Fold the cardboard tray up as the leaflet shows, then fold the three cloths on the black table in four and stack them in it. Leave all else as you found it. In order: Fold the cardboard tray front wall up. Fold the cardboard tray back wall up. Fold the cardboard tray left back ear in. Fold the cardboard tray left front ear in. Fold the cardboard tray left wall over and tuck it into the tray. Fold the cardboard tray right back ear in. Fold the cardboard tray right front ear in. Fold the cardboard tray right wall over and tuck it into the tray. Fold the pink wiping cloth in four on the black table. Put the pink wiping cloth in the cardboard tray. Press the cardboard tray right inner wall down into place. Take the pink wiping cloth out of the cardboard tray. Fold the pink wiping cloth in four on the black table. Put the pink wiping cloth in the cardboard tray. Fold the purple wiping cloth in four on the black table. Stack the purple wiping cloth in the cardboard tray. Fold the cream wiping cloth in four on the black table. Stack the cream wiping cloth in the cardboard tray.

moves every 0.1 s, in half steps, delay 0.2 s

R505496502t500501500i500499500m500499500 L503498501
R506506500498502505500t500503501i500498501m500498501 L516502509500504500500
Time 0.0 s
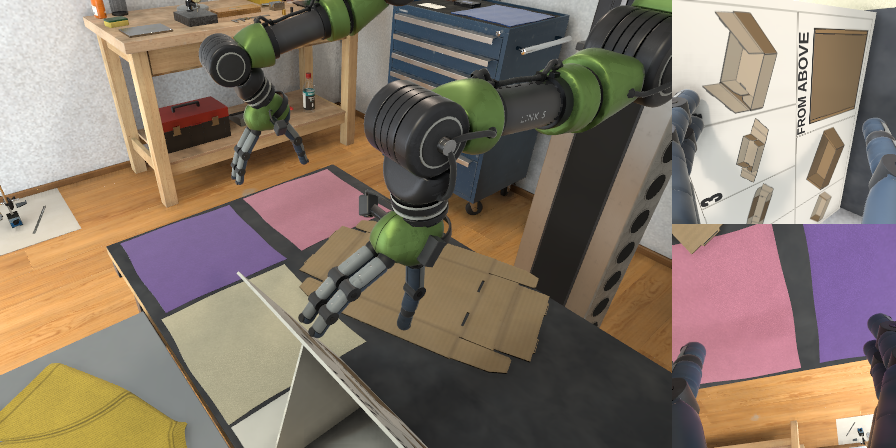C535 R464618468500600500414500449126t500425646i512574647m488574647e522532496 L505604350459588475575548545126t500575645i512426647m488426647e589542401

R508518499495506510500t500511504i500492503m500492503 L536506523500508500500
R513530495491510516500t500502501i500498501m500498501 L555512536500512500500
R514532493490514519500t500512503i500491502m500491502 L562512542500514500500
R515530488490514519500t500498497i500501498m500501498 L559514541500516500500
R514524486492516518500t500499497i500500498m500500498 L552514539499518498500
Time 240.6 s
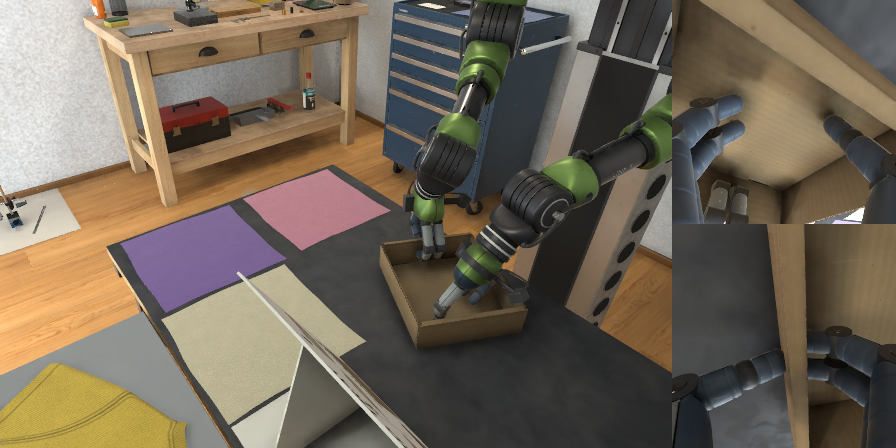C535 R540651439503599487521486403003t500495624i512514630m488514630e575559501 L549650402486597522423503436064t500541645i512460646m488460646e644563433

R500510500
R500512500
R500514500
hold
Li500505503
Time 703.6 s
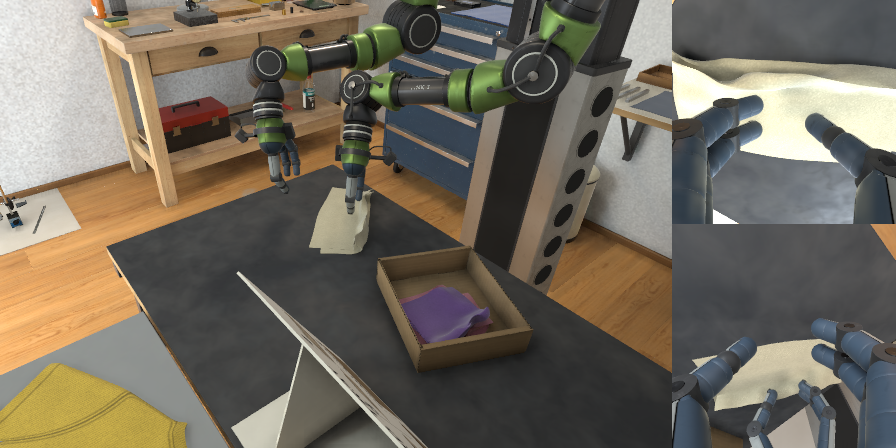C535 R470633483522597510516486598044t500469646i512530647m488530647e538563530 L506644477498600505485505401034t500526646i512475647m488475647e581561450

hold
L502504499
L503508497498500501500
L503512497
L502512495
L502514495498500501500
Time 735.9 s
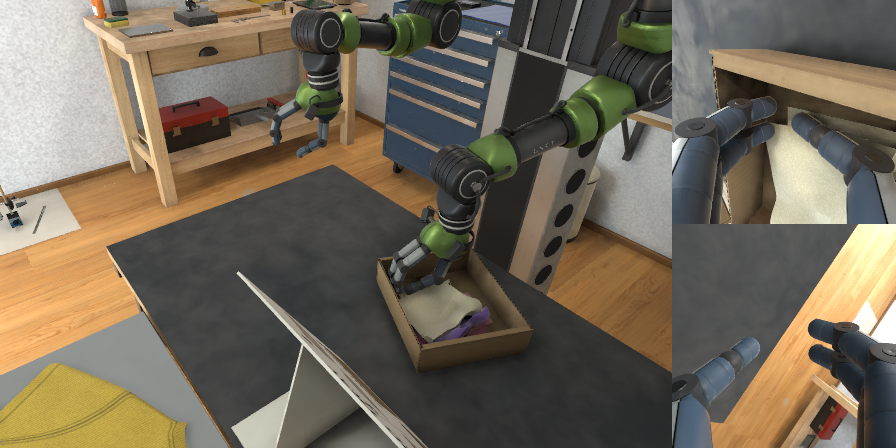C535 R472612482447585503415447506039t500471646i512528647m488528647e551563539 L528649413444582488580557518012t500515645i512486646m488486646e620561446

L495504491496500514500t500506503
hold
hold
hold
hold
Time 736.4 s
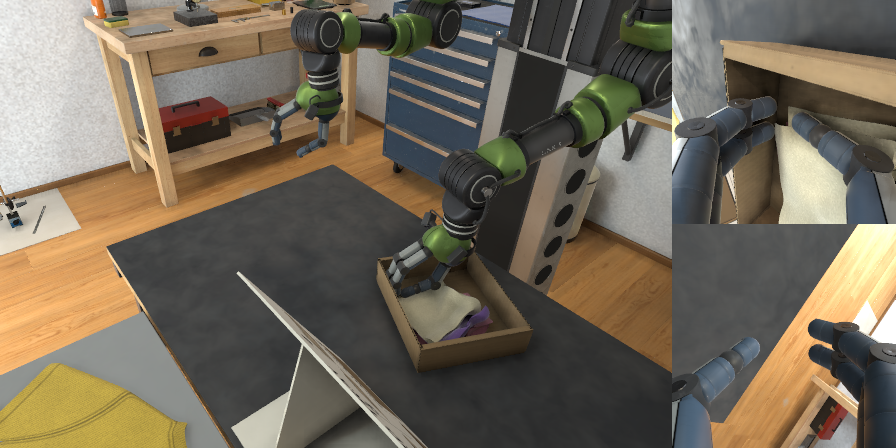C535 R473612482447585503415447506039t500471646i512528647m488528647e551563539 L527648411437576486574565517012t500515645i512486646m488486646e622561447

Lt500507502
L500502500
L500498500
L500490500t500507502
L503482501
L507472502501500497500t500506501i500499500m500499500
L509460501502500495500t500502500
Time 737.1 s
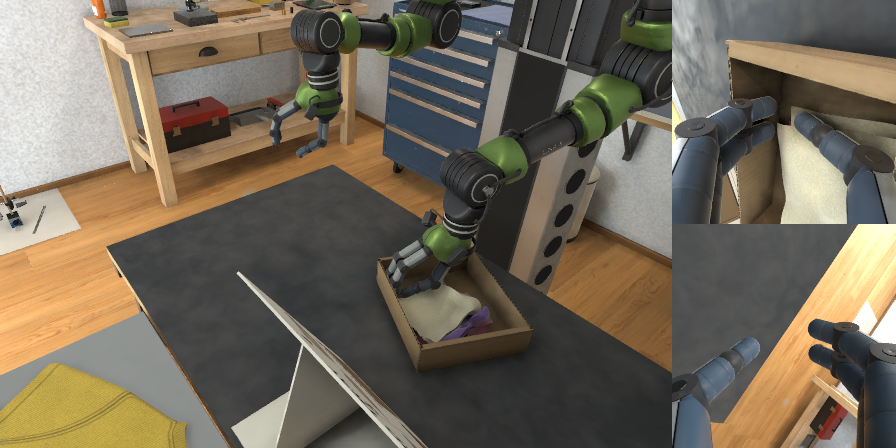C535 R472612482447585503415447506039t500471646i512528647m488528647e551563539 L527647411436576486574565517016t500518647i512486646m488486646e622561448

L511448502501500491500t500498498i500498500m500498500
L514436504503500490500t500496498i500498500m500498500
L519430506502500489500t500498499i500497500m500497500
L519430506502500489500
L519436510501502491500t500503500i500495500m500495500
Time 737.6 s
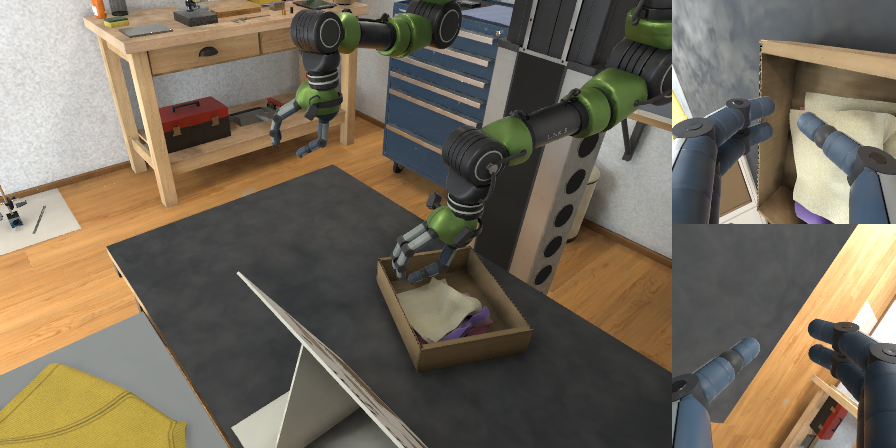C535 R472612482447585503415447506039t500471646i512528647m488528647e551563539 L529637412440579487577561518018t500519646i512484646m488484646e625560449

L517444513501508496500
L516450520501514497500t500506500i500494500m500494500
L512454528500516500500
L506456536500516500500t500507500i500493500m500494500
L505458545500516500500i500495500m500495500
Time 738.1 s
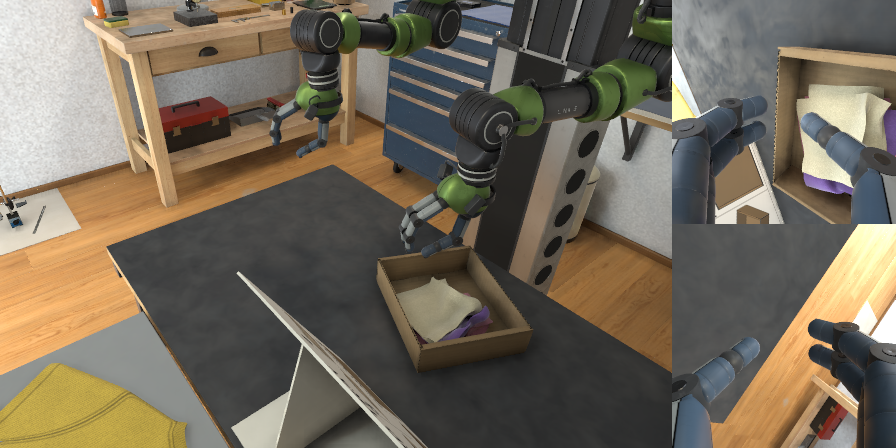C535 R472612482447585503415447506039t500471646i512528647m488528647e551563539 L533625414444582490581557514029t500524646i512478646m488478647e629559450

L503460550500516500500t500506500i500493500m500493500
L499462558500518500500
L498464565500518500500t500506500i500493500m500493500
L496468572500518500500
L493472577503516501500t500507500i500493500m500493500
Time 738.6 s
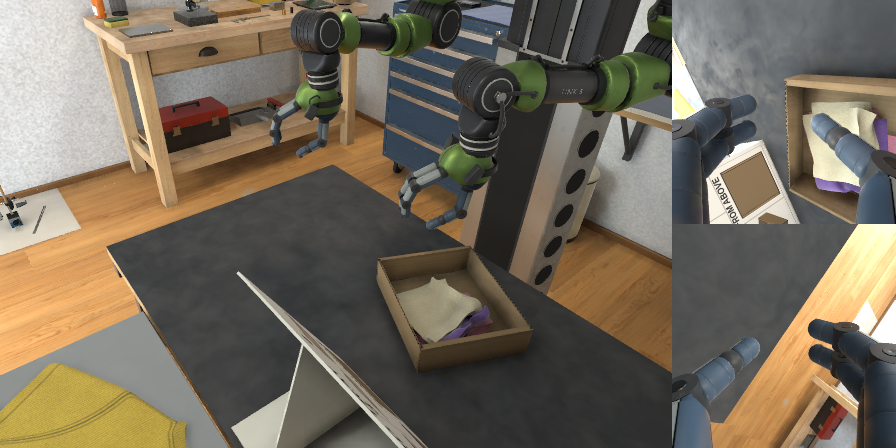C535 R472612482447585503415447506039t500471646i512528647m488528647e551563539 L533616425443582497582557504045t500531646i512469647m488469647e634557447

L490474580503516501500
L493480568502514499500i500497500
L496488542
L500496517500504500500
hold
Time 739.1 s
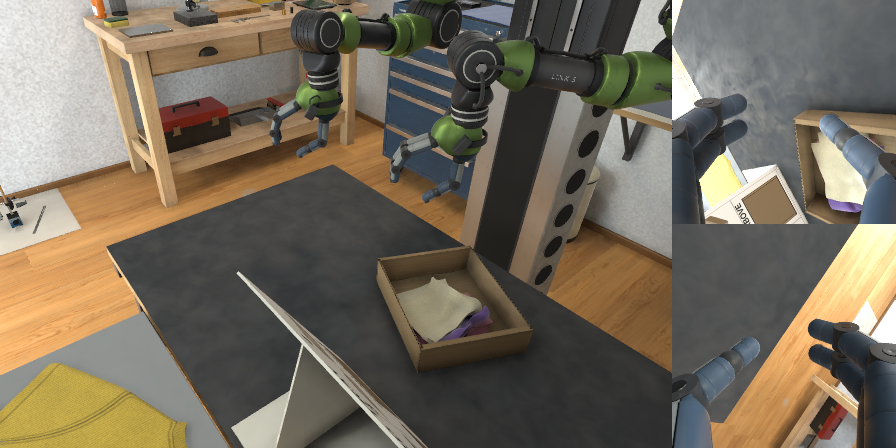C535 R472612482447585503415447506039t500471646i512528647m488528647e551563539 L531610440443582504582557495059t500539646i512462647m488462647e635557438

hold
L503498501
hold
hold
hold
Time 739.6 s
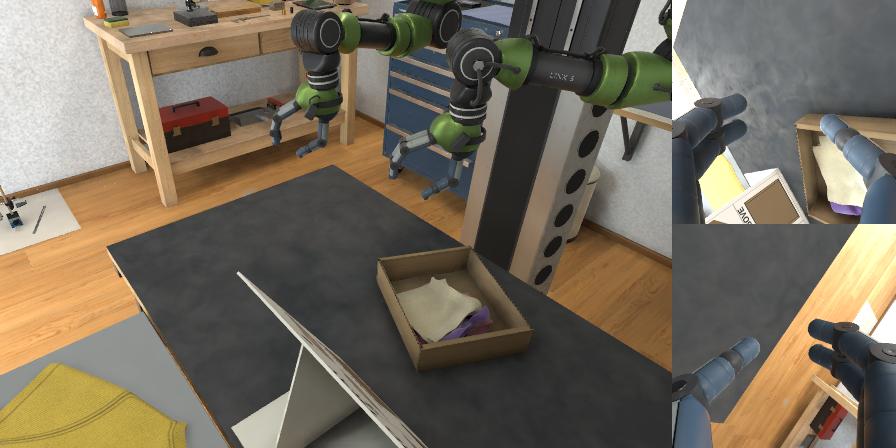C535 R472612482447585503415447506039t500471646i512528647m488528647e551563539 L531610441443582504582557494059t500539646i512462647m488462647e635557437

hold
hold
hold
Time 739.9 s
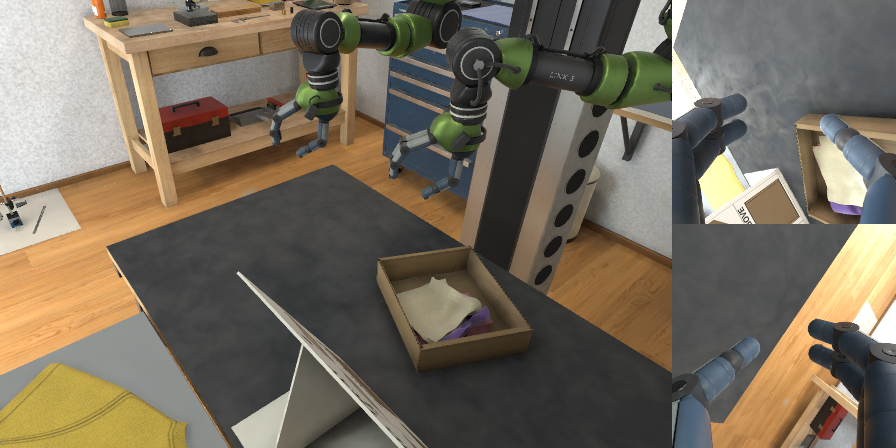C535 R472612482447585503415447506039t500471646i512528647m488528647e551563539 L531610441443582504582557494059t500539646i512462647m488462647e635557437

hold
hold
hold
hold
hold
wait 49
done
